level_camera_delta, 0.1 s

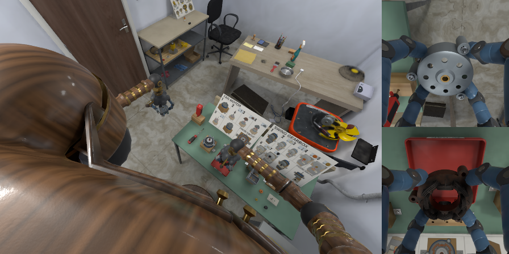R 258 1026 290, 0 100 0, -8 0 100, 75, tips 0 -48 179, 48 2 178, 1 47 177, -47 -1 178. L -214 891 652, 0 100 0, -100 0 -7, 75, tips 0 48 177, 48 -1 178, 0 -46 178, -46 5 176. Base. Camera 1137, 0 88 48, 100 0 0

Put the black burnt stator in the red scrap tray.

R501502501500500500485t500522491i483486493m487485494r530498487 L500499500500500500485t500487496i470502488m500527489r519489493
